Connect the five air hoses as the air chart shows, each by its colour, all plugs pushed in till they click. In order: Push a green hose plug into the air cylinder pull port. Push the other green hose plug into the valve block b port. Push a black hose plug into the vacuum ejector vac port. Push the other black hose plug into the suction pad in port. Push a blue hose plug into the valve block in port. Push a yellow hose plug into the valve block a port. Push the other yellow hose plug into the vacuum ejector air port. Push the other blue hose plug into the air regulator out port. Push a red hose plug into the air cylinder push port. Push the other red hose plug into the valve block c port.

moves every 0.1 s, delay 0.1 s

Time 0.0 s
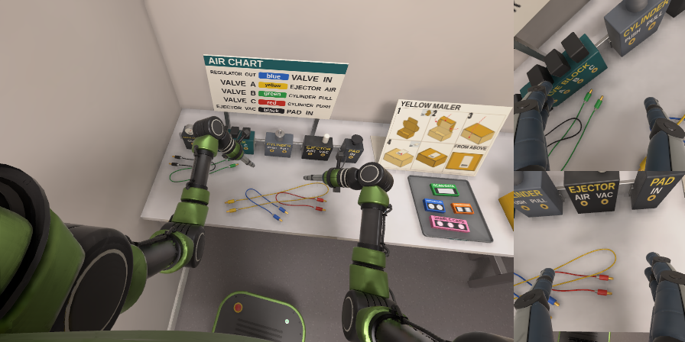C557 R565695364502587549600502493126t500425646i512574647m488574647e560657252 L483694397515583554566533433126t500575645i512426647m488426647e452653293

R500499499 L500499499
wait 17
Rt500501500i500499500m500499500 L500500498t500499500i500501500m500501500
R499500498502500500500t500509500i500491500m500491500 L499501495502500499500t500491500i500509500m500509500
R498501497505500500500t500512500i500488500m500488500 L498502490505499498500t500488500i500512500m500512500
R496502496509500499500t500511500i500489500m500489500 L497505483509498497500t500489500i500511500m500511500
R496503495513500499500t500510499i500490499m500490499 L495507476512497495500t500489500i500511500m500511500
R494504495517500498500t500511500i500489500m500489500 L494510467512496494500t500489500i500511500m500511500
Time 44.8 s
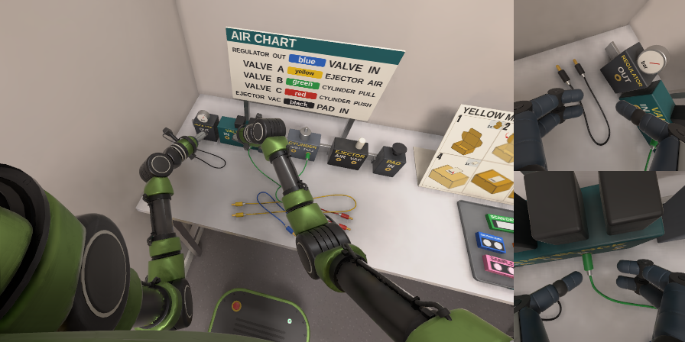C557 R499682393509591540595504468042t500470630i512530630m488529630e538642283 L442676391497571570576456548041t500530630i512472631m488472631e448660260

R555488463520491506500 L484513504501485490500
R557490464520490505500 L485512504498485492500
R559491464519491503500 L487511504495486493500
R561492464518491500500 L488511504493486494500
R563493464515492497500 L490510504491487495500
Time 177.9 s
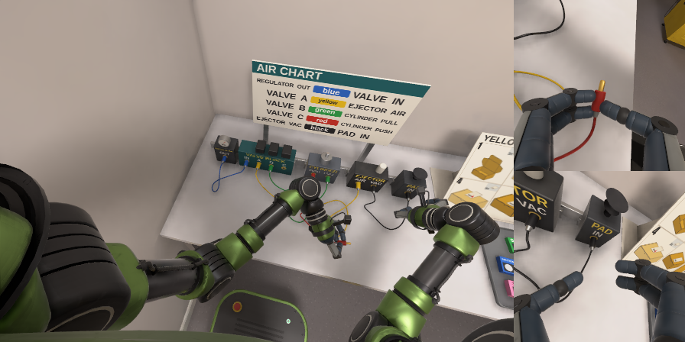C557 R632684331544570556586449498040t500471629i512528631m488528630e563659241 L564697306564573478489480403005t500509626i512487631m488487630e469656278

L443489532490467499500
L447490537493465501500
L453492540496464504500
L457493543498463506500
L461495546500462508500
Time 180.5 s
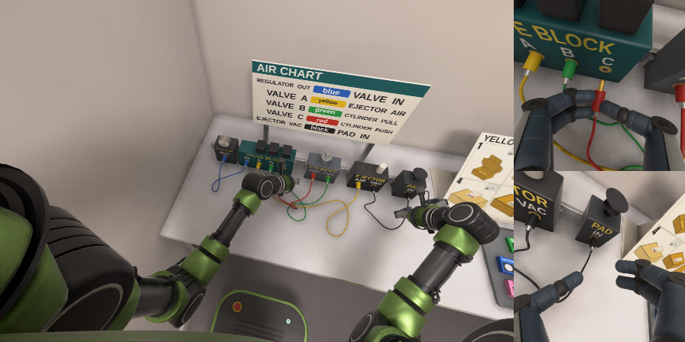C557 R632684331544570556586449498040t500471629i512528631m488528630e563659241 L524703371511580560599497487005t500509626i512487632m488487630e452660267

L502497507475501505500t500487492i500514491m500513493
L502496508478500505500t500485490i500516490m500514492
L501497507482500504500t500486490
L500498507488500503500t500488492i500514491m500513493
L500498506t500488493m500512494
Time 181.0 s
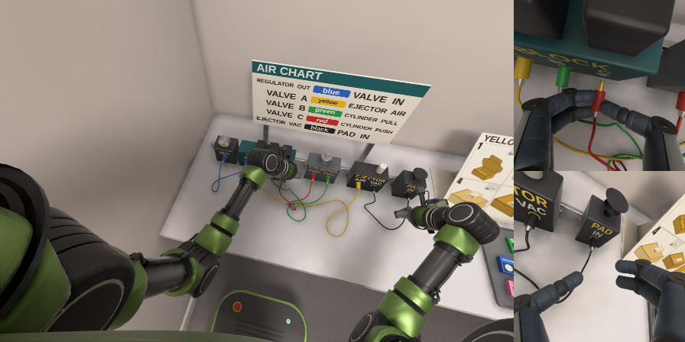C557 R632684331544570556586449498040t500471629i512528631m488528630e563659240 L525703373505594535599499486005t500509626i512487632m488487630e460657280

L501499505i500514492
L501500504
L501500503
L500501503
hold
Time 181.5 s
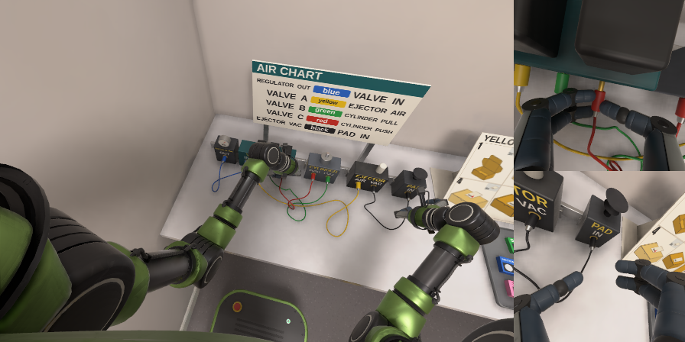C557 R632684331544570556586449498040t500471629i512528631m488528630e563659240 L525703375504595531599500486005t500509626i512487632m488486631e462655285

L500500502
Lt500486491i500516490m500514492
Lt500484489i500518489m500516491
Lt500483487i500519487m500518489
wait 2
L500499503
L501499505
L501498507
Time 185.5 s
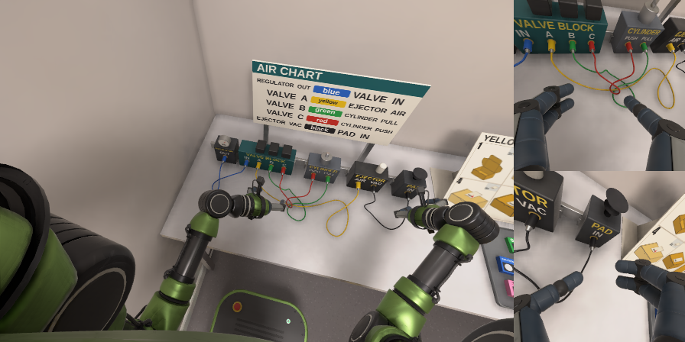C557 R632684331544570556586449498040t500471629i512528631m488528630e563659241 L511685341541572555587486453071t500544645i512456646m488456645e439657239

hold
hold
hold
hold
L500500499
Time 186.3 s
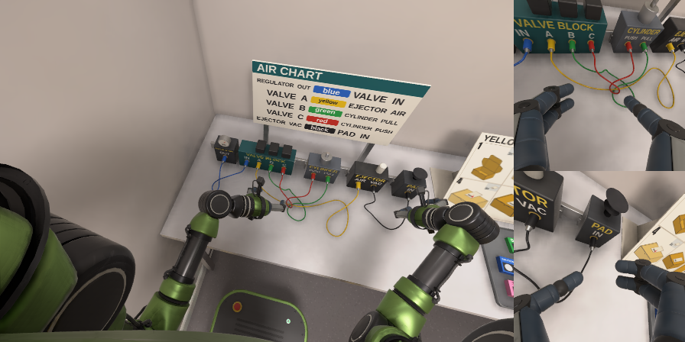C557 R632684331544570556586449498040t500471629i512528631m488528630e563659241 L511685341541572555587486453071t500544645i512456646m488456645e439657239

done
